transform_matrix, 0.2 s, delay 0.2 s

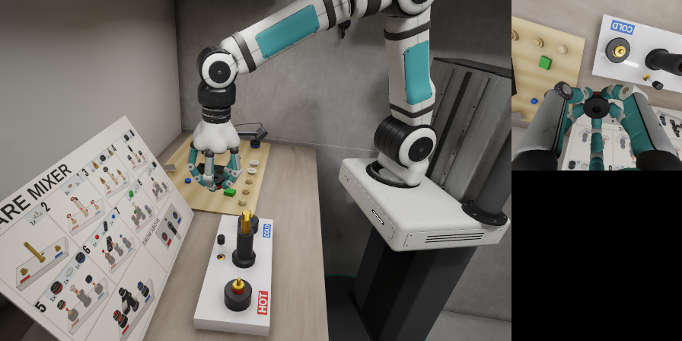R 552 54 141, 0 -1 -100, 82 57 -1, 34, tips 0 -24 146, 23 -7 146, 15 20 146, -15 21 146, -24 -8 146. Base. Camera 577 654 501, -17 -86 -48, -99 15 7
matrix: -0.574 0.819 -0.001 0.552 0.819 0.574 -0.008 0.054 -0.006 -0.006 -1.000 0.141; gripper: 0.034; thumb: 0.000 -0.024 0.146; index: 0.023 -0.007 0.146; middle: 0.015 0.020 0.146; ring: -0.015 0.021 0.146; little: -0.024 -0.008 0.146
base: 0.000 0.000 0.000

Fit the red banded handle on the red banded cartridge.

matrix: -0.583 0.812 0.003 0.563 0.812 0.583 -0.006 0.164 -0.007 -0.001 -1.000 0.163; gripper: 0.020; thumb: 0.000 -0.012 0.140; index: 0.007 -0.002 0.137; middle: 0.003 0.005 0.137; ring: -0.004 0.006 0.137; little: -0.009 -0.002 0.138
